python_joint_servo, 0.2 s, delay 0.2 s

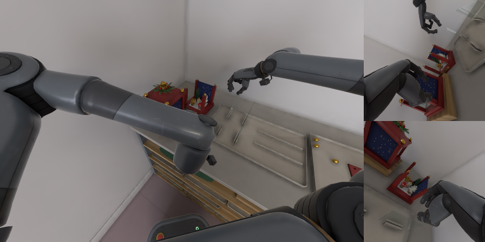R joints 89 102 -90 110 106 -37 -15, 605 -377 179, 19 -7 -98, 81 58 11, 22, tips 17 28 123, 25 66 124, 6 66 124, -13 40 67. L joints 103 30 -86 123 -149 97 -98, 456 -86 146, 61 21 -76, -74 48 -46, 17, tips 17 -23 124, 25 -69 125, 6 -44 75, -13 -40 67. Torso joints 541. Base. Camera 129 -15 516, 68 -13 -72, -18 -98 0
right.servo_j([1.547, 1.774, -1.577, 1.911, 1.849, -0.645, -0.262])
right.gripper.move(0.022)
right.move_thumb(0.017, 0.028, 0.123)
right.move_index(0.025, 0.066, 0.124)
right.move_middle(0.006, 0.066, 0.124)
right.move_ring(-0.013, 0.040, 0.067)
left.servo_j([1.796, 0.530, -1.495, 2.143, -2.603, 1.686, -1.715])
left.gripper.move(0.017)
left.move_thumb(0.017, -0.023, 0.124)
left.move_index(0.025, -0.069, 0.125)
left.move_middle(0.006, -0.044, 0.075)
left.move_ring(-0.013, -0.040, 0.067)
torso.move(0.541)
base.move(0.000, 0.000, 0.000)

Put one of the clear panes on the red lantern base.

right.servo_j([1.489, 1.750, -1.547, 1.831, 2.094, -0.710, -0.710])
left.move_thumb(0.017, -0.023, 0.123)
left.move_ring(-0.013, -0.040, 0.066)
